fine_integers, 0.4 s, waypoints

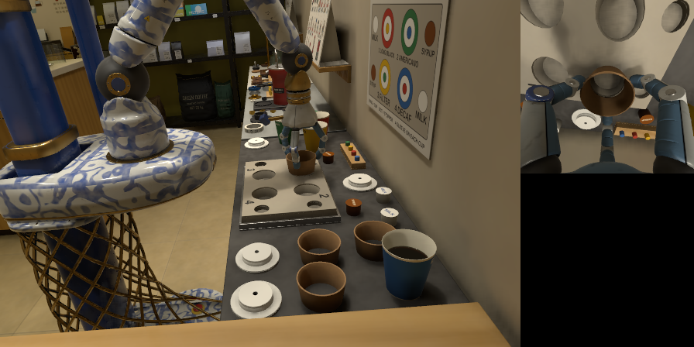R 454 64 77, 0 -1 -100, 36 93 -1, 72, tips 0 -44 146, 38 22 146, -38 22 146. Base. Camera 369 -808 453, -3 90 -43, 100 -1 -9
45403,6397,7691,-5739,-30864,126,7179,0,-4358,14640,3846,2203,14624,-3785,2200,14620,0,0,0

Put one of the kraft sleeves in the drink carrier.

45431,6472,7425,-5733,-30885,113,5811,0,-4258,14640,3846,2203,14724,-3785,2200,14720,4,13,1
